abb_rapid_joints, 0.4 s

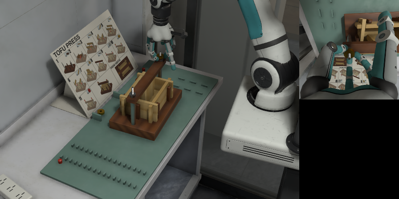R joints 29 27 105 0 48 -60, 521 -252 971, 0 0 -100, 85 52 0, 23, tips 0 -19 146, 98 -32 141, 12 16 146, -10 16 147, -96 -31 142. Torso joints 701. Base. Camera 10 1234 1960, 28 -74 -61, -94 -35 0
MoveAbsJ [28.6,27.3,104.5,-0.1,48.1,-59.9], vmax, fine, tool0;
g_MoveTo 22.7;
Set_thumb [0.0,-18.8,146.0];
Set_index [98.3,-31.7,140.8];
Set_middle [12.2,15.9,145.9];
Set_ring [-10.2,16.2,146.5];
Set_little [-95.9,-31.2,142.0];
Set_torso [701.3];
Set_base [0.0,0.0,0.0];

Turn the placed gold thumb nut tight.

MoveAbsJ [28.6,27.2,104.5,-0.1,48.3,-10.6], vmax, fine, tool0;
g_MoveTo 7.6;
Set_thumb [0.0,12.1,123.3];
Set_index [91.6,-30.0,144.2];
Set_middle [-5.0,-5.4,128.1];
Set_ring [3.7,-9.8,126.5];
Set_little [-90.8,-29.9,144.5];
Set_base [-0.1,-0.2,0.0];
